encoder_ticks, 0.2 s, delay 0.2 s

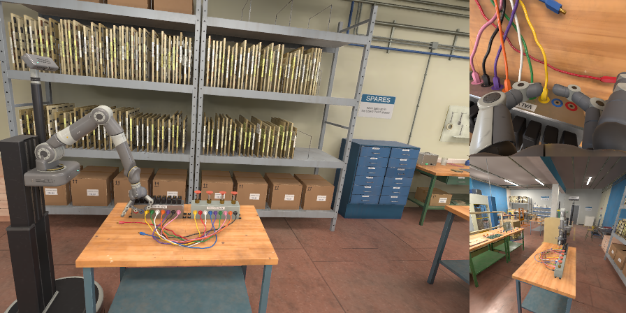R joints 5 46 8 117 123 -9 59, 587 7 95, 24 -2 -97, -97 -3 -24, 16, tips 0 -21 158, 30 124 157, 0 19 160, -30 124 158. Torso joints 979. Base. Camera 862 -1673 925, 18 95 -24, 98 -17 8
2108,2572,2135,3374,3445,1947,2715,16,0,-21,158,30,124,157,0,19,160,-30,124,158,979,0,0,2048

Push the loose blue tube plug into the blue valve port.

2372,2627,2369,3327,3489,1781,2444,17,0,-21,158,30,125,157,0,19,160,-30,125,157,978,0,0,2048
